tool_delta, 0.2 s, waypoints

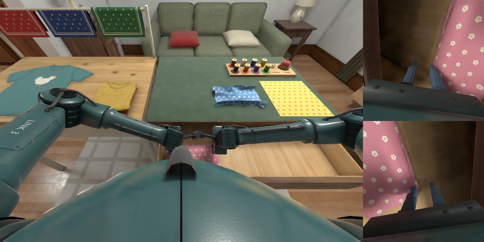R 153 553 307, 0 90 44, 1 -44 90, 32. L -29 547 309, 0 88 48, 0 48 -88, 32. Base. Head 0 52. Camera 1238, 0 79 62, 100 0 0

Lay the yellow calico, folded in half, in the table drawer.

R501507491495500500500 L500495485 B500500500
